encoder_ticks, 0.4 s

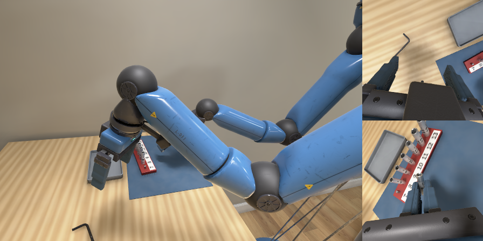R joints -28 21 89 -10 -72 -141, 642 40 64, 63 14 -76, -10 -96 -26, 11. L joints 10 33 96 0 -111 -5, 637 314 154, 29 5 -96, 9 -100 -3, 94. Torso joints 621. Camera 363 607 470, 32 -85 -42, -92 -39 8
1729,2291,3061,1929,1234,446,11,2162,2422,3136,2048,782,1992,94,621

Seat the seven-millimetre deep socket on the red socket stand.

1682,2247,3051,1861,1426,398,0,2161,2422,3136,2048,782,1992,94,621
